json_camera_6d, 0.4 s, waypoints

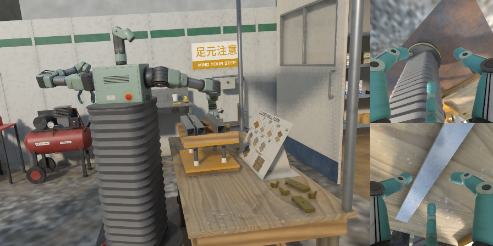R 215 41 2103, 7 97 21, 8 21 -98, 74, tips 0 -45 146, 39 23 147, -39 23 146. L -691 -157 2040, 7 97 21, 13 -22 97, 84, tips 0 50 147, 43 -25 147, -43 -25 147. Base. Camera 537, -7 -98 -21
{"right": {"position": [0.215, 0.041, 2.103], "rotation": [0.994, -0.086, 0.064, 0.081, 0.206, -0.975], "gripper": 0.074, "thumb": [0.000, -0.045, 0.146], "index": [0.039, 0.023, 0.147], "middle": [-0.039, 0.023, 0.146]}, "left": {"position": [-0.691, -0.157, 2.040], "rotation": [-0.989, 0.036, 0.144, 0.133, -0.219, 0.967], "gripper": 0.084, "thumb": [0.000, 0.050, 0.147], "index": [0.043, -0.025, 0.147], "middle": [-0.043, -0.025, 0.147]}, "base": [0.000, 0.000, 0.000]}

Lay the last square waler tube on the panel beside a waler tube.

{"right": {"position": [0.218, 0.084, 2.112], "rotation": [0.994, -0.088, 0.073, 0.089, 0.204, -0.975], "gripper": 0.074, "thumb": [0.000, -0.045, 0.146], "index": [0.039, 0.023, 0.147], "middle": [-0.039, 0.023, 0.146]}, "left": {"position": [-0.691, -0.157, 2.041], "rotation": [-0.989, 0.035, 0.144, 0.133, -0.219, 0.967], "gripper": 0.084, "thumb": [0.000, 0.050, 0.147], "index": [0.043, -0.025, 0.147], "middle": [-0.044, -0.026, 0.147]}, "base": [0.000, 0.000, 0.000]}
